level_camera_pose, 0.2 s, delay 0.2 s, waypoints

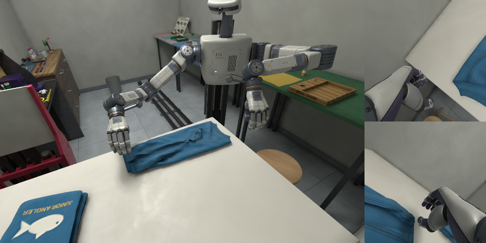R -233 472 487, 17 84 -51, 30 -54 -79, 28, tips 15 25 124, 21 68 125, 4 68 126, -12 69 122, -28 71 109. L 272 458 614, 0 100 0, -4 0 100, 42, tips 15 -18 124, 21 -75 126, 4 -76 125, -12 -76 122, -27 -78 109. Base. Camera 1362, -3 58 81, 100 5 0
R442618372517584449530446421028t500500500i500500500m500500500r500500500l500500500 L568615403500600500496500600042t500500500i500500500m500500500r500500500l500500500 B500500500

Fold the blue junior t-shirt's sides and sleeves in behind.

R443618372523579444530439426029t500499500 Li500501500m500499500
